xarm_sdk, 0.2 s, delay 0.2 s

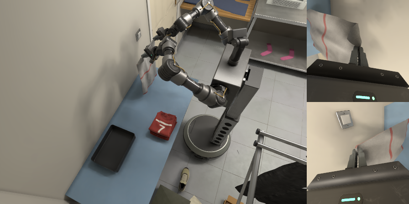R 674 -103 530, 79 -1 -61, -61 0 -79, 5. L 673 103 530, 79 -1 -62, 62 -1 79, 4. Base. Camera 97 987 1573, 27 -44 -85, -90 -43 -6
right.set_servo_cartesian([673.6, -103.1, 530.1, -127.8, -0.2, -90.2])
right.set_gripper_position(42)
left.set_servo_cartesian([673.4, 103.3, 529.9, 128.1, 0.0, 89.5])
left.set_gripper_position(32)
base.move(0.0, 0.0, 0.0)

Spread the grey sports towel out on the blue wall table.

right.set_servo_cartesian([673.1, -102.9, 514.2, -127.8, -0.2, -90.2])
right.set_gripper_position(55)
left.set_servo_cartesian([673.2, 102.7, 513.9, 128.1, -0.2, 89.4])
left.set_gripper_position(0)
